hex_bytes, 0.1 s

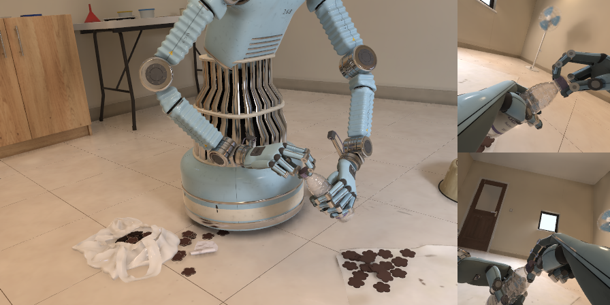R 172 420 1025, 71 70 -7, 48 -55 -68, 22, tips 13 71 126, 26 109 127, 7 110 127, -10 64 58, -22 62 51. L 207 512 1032, -85 53 -1, -3 -3 100, 6, tips 16 -72 128, 26 -99 127, 7 -89 128, -11 -98 122, -28 -126 107. Camera 739, -2 32 95, 100 7 0

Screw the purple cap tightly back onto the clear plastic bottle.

800800800800800800EE9800800800800800800800800800800800800800800800800800800800800800FFF800800800800800800800800800800800800800800800
